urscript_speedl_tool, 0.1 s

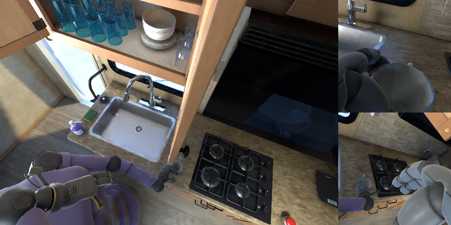R -205 565 48, 0 100 0, 92 0 39, 83, tips 17 -11 104, 26 92 107, 7 92 107. L 125 1088 212, 73 66 17, 23 -1 -97, 82, tips 17 5 104, 26 -93 103, 7 -93 103. Camera 1165, 6 86 51, 100 -7 0

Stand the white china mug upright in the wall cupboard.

speedl(in_tool([0.000, 0.000, 0.000, 0.00, 0.00, 0.00]), a=5) # right
rq_move(0) # right
set_thumb([0.000, 0.000, 0.000]) # right
set_index([0.000, 0.000, 0.000]) # right
set_middle([0.000, 0.000, 0.000]) # right
speedl(in_tool([0.000, 0.000, 0.000, 0.00, 0.00, 0.00]), a=5) # left
rq_move(52) # left
set_thumb([-0.001, -0.016, -0.004]) # left
set_index([0.000, 0.000, 0.000]) # left
set_middle([0.000, 0.000, 0.000]) # left
